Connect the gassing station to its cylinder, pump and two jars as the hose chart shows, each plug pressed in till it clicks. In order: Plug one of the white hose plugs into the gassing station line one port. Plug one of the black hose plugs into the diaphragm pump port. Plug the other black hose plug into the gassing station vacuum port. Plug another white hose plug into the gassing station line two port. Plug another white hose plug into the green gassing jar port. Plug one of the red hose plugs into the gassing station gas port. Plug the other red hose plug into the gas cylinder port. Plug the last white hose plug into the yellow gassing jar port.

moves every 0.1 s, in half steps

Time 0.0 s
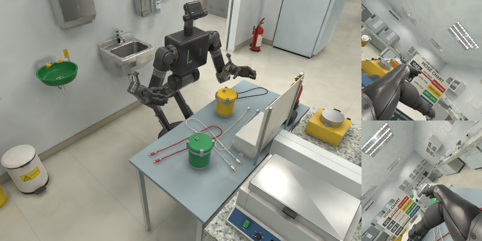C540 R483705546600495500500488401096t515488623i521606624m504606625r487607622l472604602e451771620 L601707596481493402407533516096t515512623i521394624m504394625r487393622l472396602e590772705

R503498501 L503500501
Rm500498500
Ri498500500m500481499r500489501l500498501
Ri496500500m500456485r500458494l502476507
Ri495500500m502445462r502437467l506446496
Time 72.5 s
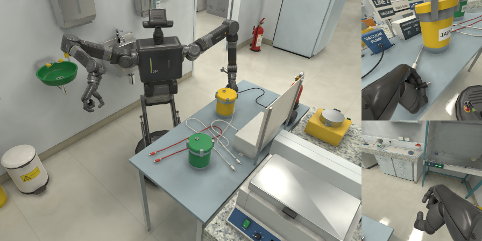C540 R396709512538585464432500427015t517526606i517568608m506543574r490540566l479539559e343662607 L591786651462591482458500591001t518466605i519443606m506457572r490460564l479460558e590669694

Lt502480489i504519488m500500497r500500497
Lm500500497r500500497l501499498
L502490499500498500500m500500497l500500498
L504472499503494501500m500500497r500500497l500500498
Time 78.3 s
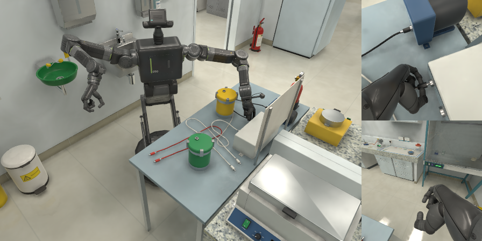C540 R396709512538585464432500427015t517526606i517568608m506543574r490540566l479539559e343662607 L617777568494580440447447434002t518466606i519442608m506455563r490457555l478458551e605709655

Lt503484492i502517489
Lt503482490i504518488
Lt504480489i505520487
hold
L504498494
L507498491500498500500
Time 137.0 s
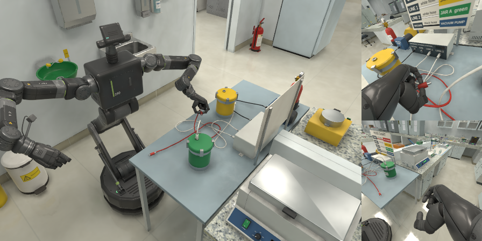C540 R383707429526585546587500451015t518526607i517568608m506544575r490540566l479539559e316663486 L536752558506594465402500482002t518466606i520442608m507455562r490456555l478458550e526713647

L558510502503460501500e510524462
L574516498503460501500
L591522492502464499500
L603528483502468499500
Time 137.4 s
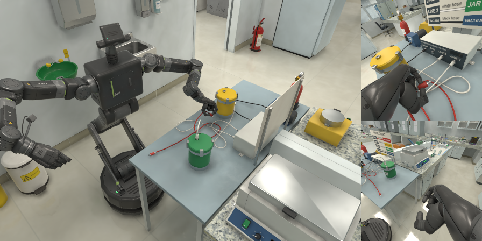C540 R383707429526585546587500451015t518526607i517568608m506544575r490540566l479539559e316663486 L552756557514594470410499457002t519466606i519442608m507455562r490456555l478458550e528718640

L607530478502472499500t500491495i501511493
L608534475502476499500t501488494i502513492
L606536480500478500500t501486493i503515491
L606540493500478500500t501484492i504516489e504512454
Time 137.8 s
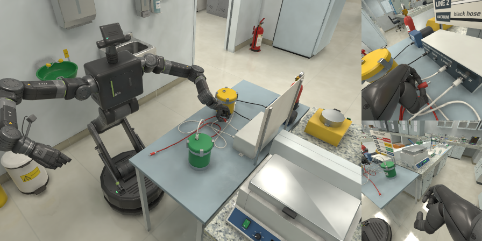C540 R383707429526585546587500451015t518526607i517568608m506544575r490540566l479539559e316663486 L574763553518595473419499442002t519466606i518442608m507455562r490456555l478458550e529723629

L606542510502476499500t501482491i504518488e504508460
L600544527502474499500t502481489i505520486e502508465
L590544535499478498500t502481489e500510477
L579538535499484498500e498506484
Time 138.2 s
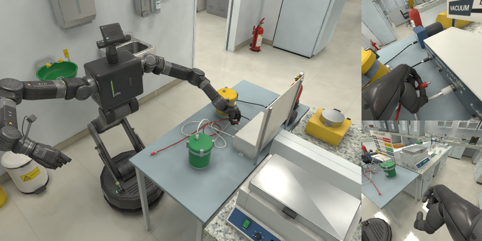C540 R383707429526585546587500451015t518526607i517568608m506544575r490540566l479539559e316663486 L593772558522595478430499429001t519466605i518443608m507455562r490456555l478458550e529725622

L563534526
L549528512
L530518502499500498500
L515508499t501483491i504518487
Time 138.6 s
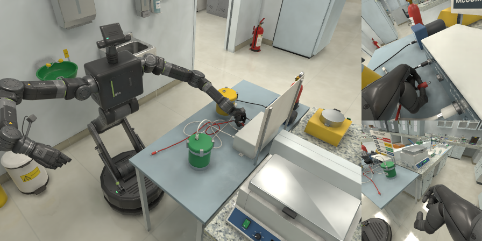C540 R383707429526585546587500451015t518526607i517568608m506544575r490540566l479539559e316663486 L602778560522595478431499427001t519465605i518442608m507455562r490456555l478458550e529726618

Li505519486
Lt501484492i504517488
Lt501486493i503516489
Lt501489495i503514491
